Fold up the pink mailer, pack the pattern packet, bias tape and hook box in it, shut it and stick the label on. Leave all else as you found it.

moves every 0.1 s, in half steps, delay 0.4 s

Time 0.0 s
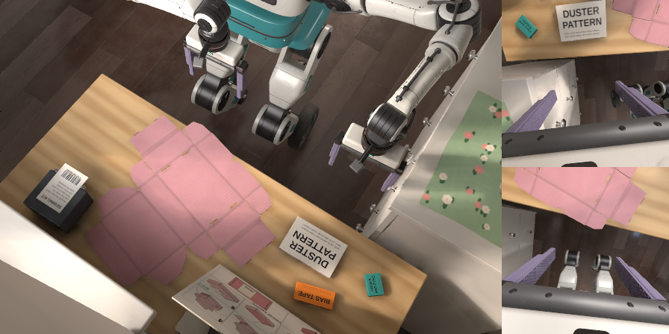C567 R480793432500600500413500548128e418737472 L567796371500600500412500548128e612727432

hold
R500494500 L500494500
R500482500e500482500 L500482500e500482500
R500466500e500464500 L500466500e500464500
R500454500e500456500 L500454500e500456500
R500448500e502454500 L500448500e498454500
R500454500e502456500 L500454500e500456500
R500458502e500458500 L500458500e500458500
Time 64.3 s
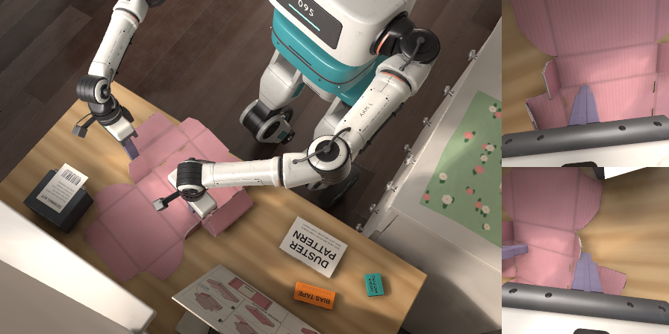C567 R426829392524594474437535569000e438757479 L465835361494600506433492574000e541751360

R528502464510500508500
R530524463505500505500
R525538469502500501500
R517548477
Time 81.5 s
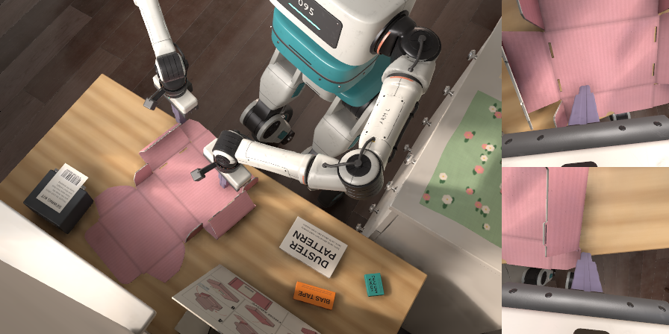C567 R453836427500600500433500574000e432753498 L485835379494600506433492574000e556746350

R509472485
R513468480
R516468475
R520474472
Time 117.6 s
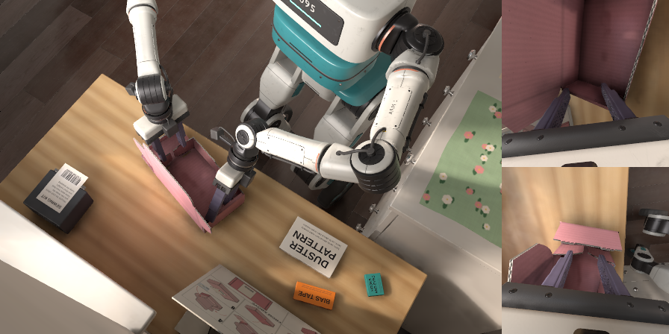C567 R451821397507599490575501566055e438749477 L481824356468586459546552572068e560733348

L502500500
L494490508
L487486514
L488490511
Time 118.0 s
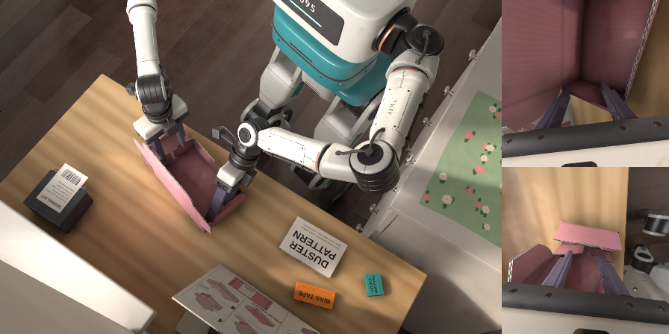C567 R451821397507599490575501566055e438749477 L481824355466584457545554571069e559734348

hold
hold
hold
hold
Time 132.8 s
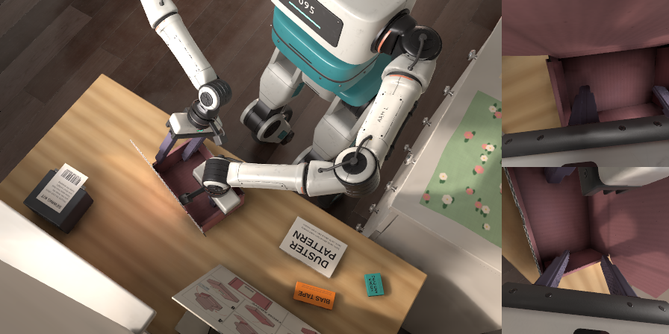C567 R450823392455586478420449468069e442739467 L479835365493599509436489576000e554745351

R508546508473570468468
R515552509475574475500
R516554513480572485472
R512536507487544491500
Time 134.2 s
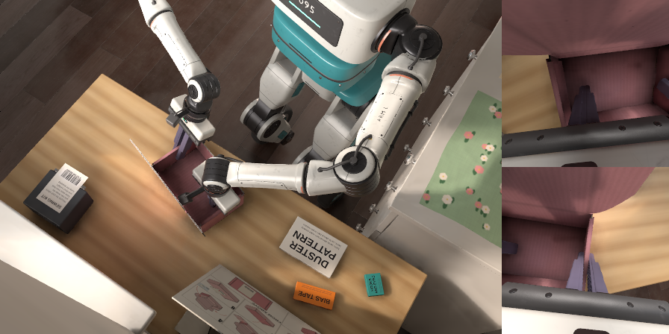C567 R453830398468592477439498579009e438754478 L478835365493599509436488576000e554745351

hold
hold
hold
R501530506e510518489
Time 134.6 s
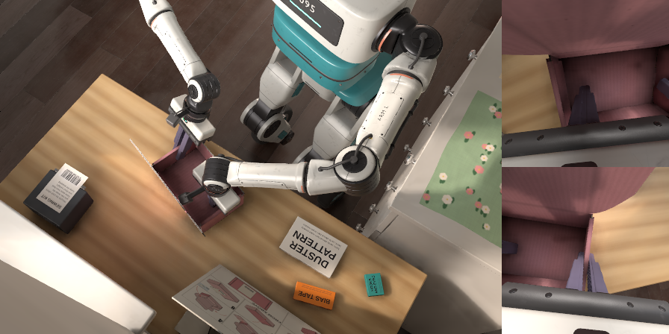C567 R453830398468592477439498579009e439754477 L478835365493599509436489576000e554745351

R501516504509502502514e508512490
R501514504e507502486
hold
hold
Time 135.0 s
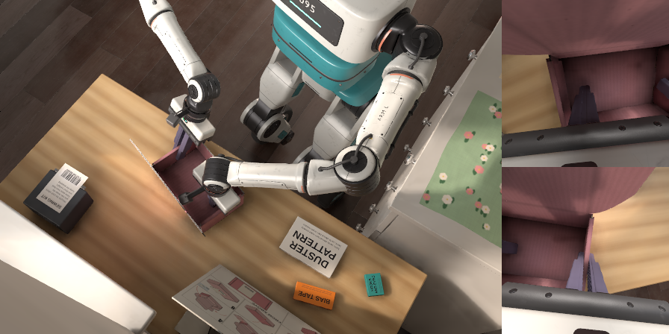C567 R453830398468592477439498579009e438754477 L478835365493599509436488576000e554745351

hold
hold
R498500499502500501500
hold
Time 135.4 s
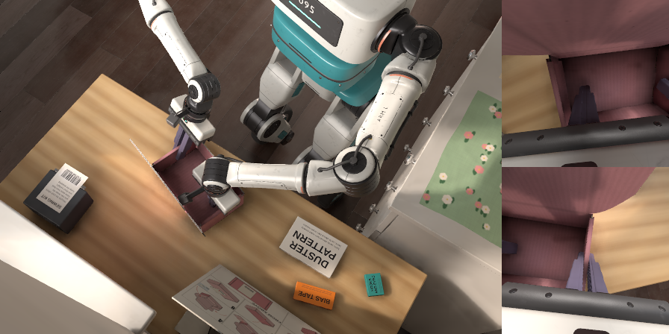C567 R453830398468592478439498579015e439755478 L478835365493599509436488576000e554745351

hold
hold
hold
R497506497
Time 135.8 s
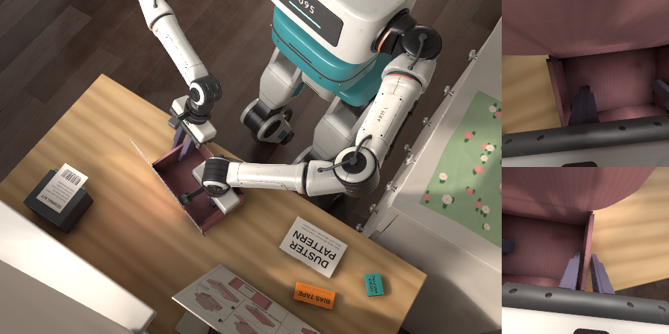C567 R453831399467592480439495579023e439755476 L478835365493599509436488576000e554745351

R497508495
hold
R497504497
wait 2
R498504499500500500513
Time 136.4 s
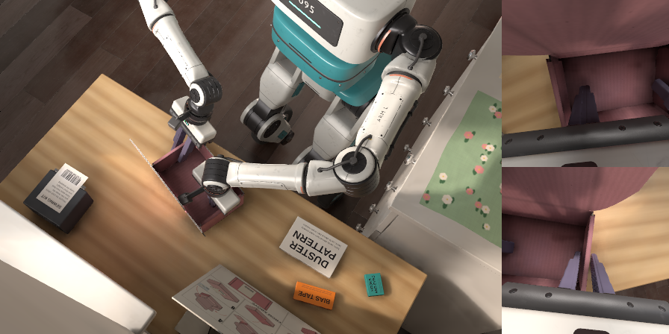C567 R453832398467592481439495579023e439755476 L478835365493599509436488576000e554745351

hold
hold
hold
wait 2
R497504497501498498513
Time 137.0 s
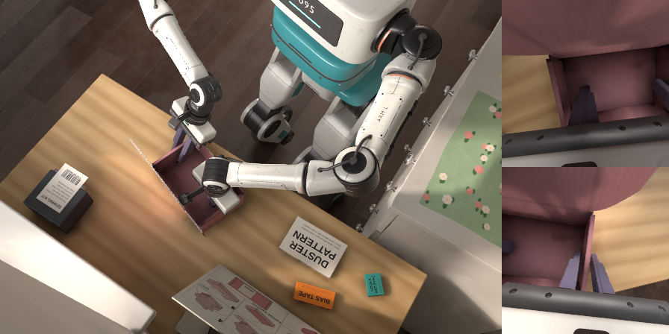C567 R453832398467592480439495579023e439755476 L478835365493599509436488576000e554745351

R490492494507476502500
R482476492517446510512
R481466490525430518500
R482460488527428526507
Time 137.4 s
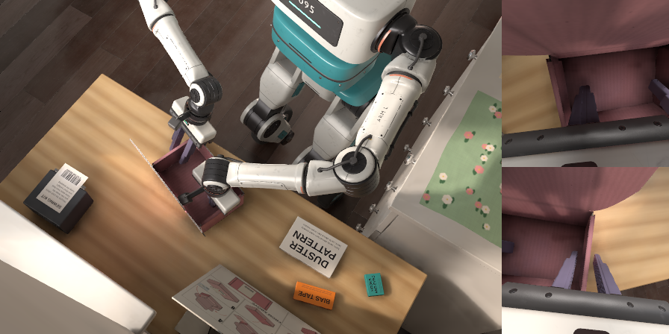C567 R453832398467592480439495579046e439755476 L478835365493599509436488576000e554745351

R488464486528428530500
R492476485531430531500
R496490483530432528500
R501502481530436521500
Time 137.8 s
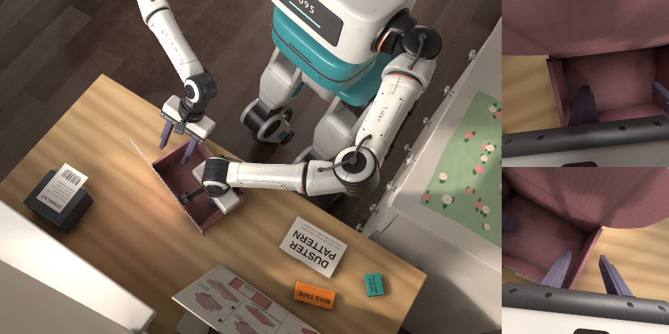C567 R450825397466592479414478547068e438749476 L478835365493599509436488576000e554745351

R503512487526448514500
R499518494518466508500
R498534499509482502500
R496554501
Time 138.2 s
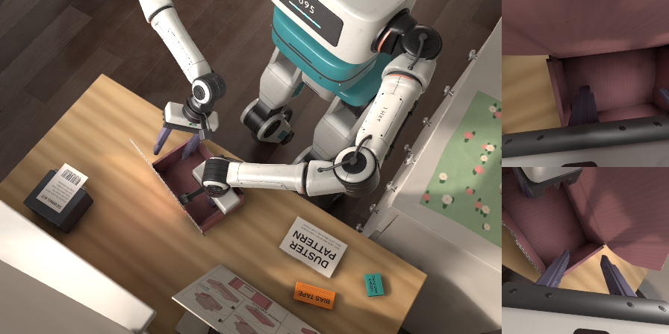C567 R449820394457588479411455491068e440740470 L478835365493599509436488576000e554745351

R496552501
R495550503
hold
hold
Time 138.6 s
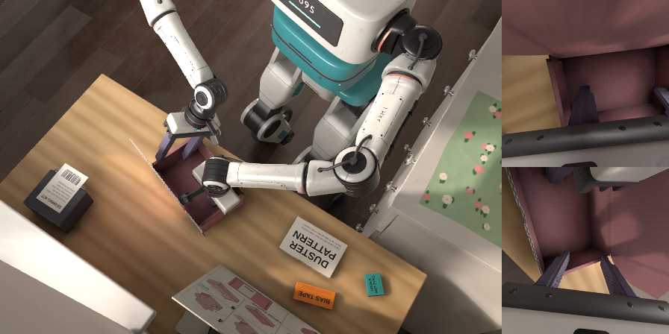C567 R449824393456587478419451467068e442739467 L478835365493599509436488576000e554745351

hold
hold
R497546505509500487500
hold
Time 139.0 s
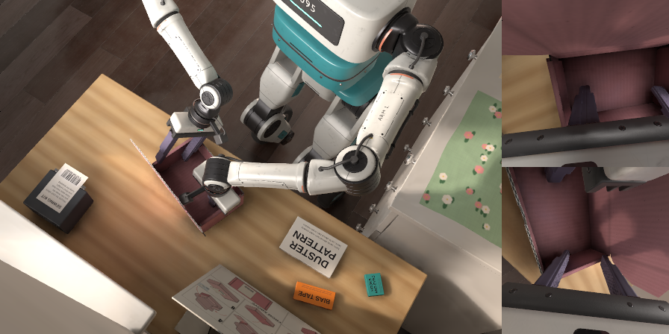C567 R449824392453585476421447468069e442740467 L478835365492599509436488576000e554745351

L501502498497502503500
L504466499489504507510
R495546505 L510426499481502513509
R498546507 L515404500475500517517
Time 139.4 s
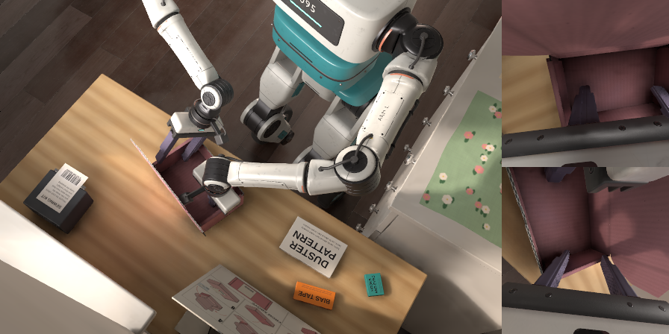C567 R449824392452584476422446468069e442740466 L478835365492599509436488576000e554745351

L522416498475500517500
L528436495479500514534
L537462484481500513500
L543488473482498511500
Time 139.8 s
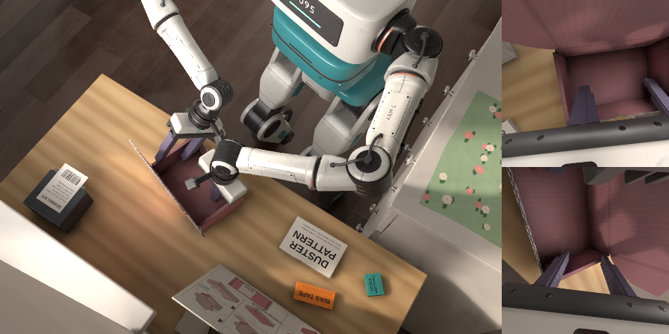C567 R449824392452584476422446468069e443740466 L481824366485599498438492578000e558739348

L530516472487498507500
L508540475492498502500
L491562480495498497500e476520504
L481578480497498495496
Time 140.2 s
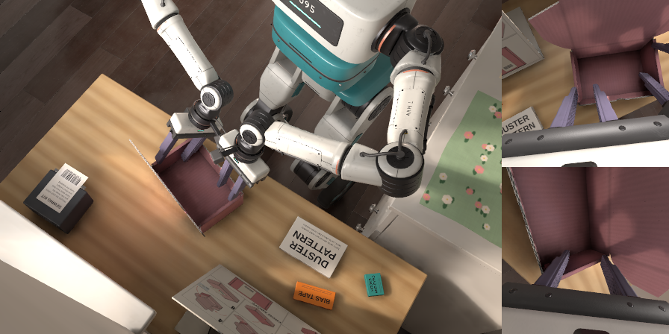C567 R449824392452584476422446468069e443740466 L490811363472594479438499578034e573728344

L477578481497498497500
L479572483497498497500
L484548487
L492520494
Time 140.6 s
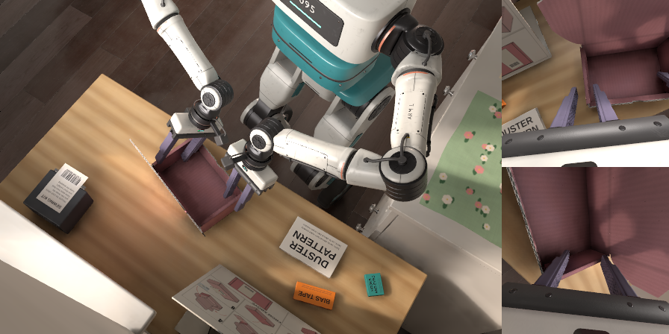C567 R449824392452584476422446468069e443740466 L490820359472592474437502577034e572731344

hold
hold
hold
L495504497500500500470
